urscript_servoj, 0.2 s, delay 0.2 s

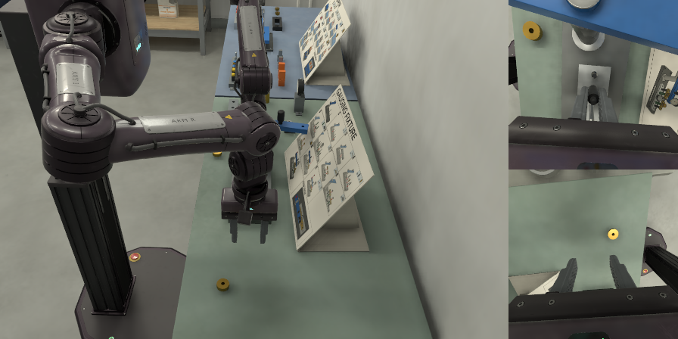R joints 85 75 -98 108 -78 -5 32, 411 -369 1044, 0 0 -100, -100 0 0, 50. L joints 89 5 -126 90 -64 -2 85, 411 52 936, 0 17 -98, 100 0 0, 15. Torso joints 901. Base. Camera 416 -1001 1754, 0 77 -64, 100 2 3
servoj([1.4881, 1.3071, -1.7178, 1.8813, -1.3615, -0.0939, 0.5656]) # right
rq_move(140) # right
servoj([1.5537, 0.0844, -2.1942, 1.5647, -1.1175, -0.0352, 1.4817]) # left
rq_move(221) # left
set_torso([0.901])
set_base([0.000, 0.000, 0.0000])

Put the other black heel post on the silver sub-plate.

servoj([1.4843, 1.3057, -1.7203, 1.8786, -1.3557, -0.0962, 0.5637]) # right
servoj([1.5222, 0.0918, -2.1730, 1.5449, -1.1357, -0.0587, 1.4625]) # left
rq_move(195) # left
set_torso([0.903])
set_base([0.000, 0.000, -0.0001])
